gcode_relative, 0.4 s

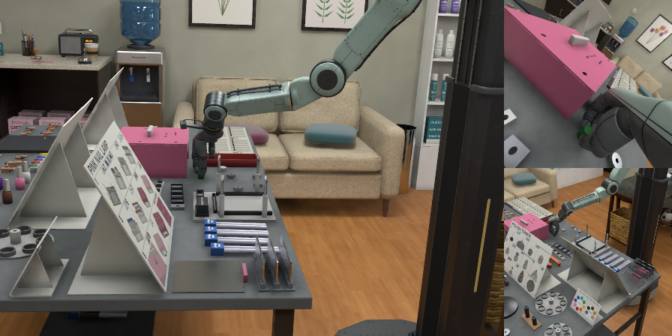R 654 -277 33, 0 1 -100, 17 -99 -1, 11, tips 19 41 148, 31 71 150, 8 70 150, -13 48 77. Base. Camera 677 1608 577, -10 -96 -27, -100 9 4

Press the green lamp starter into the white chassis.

G91 G1 X0.2 Y0.9 Z24.2 A0.0 B0.0 C0.3 S0.0
M100 (index) 0.4 -2.1 -0.2
M100 (middle) 0.3 -2.7 -1.2
M100 (ring) 0.0 0.6 -4.1
